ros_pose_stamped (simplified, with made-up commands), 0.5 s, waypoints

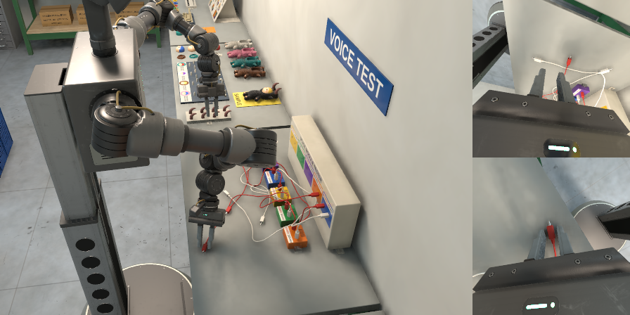R 271 -197 19, -18 -43 -88, -92 39 0, 24. L 390 391 152, -2 -34 -94, 100 4 -3, 24. Base. Camera 180 -1137 1086, 16 78 -60, 98 -20 0
right_pose: {position: {x: 0.2705, y: -0.1970, z: 0.0186}, orientation: {x: 0.534, y: -0.810, z: 0.134, w: 0.199}}
right_gripper: {position: 0.0236}
left_pose: {position: {x: 0.3904, y: 0.3906, z: 0.1521}, orientation: {x: 0.681, y: 0.711, z: -0.132, w: 0.115}}
left_gripper: {position: 0.0238}
base: {forward: 0.0000, left: 0.0000, turn_left: 0.000}

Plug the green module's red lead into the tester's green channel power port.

right_pose: {position: {x: 0.2707, y: -0.1968, z: 0.0185}, orientation: {x: 0.535, y: -0.810, z: 0.134, w: 0.199}}
right_gripper: {position: 0.0000}
left_pose: {position: {x: 0.3904, y: 0.3903, z: 0.1521}, orientation: {x: 0.681, y: 0.711, z: -0.132, w: 0.115}}
base: {forward: -0.0001, left: 0.0000, turn_left: 0.000}
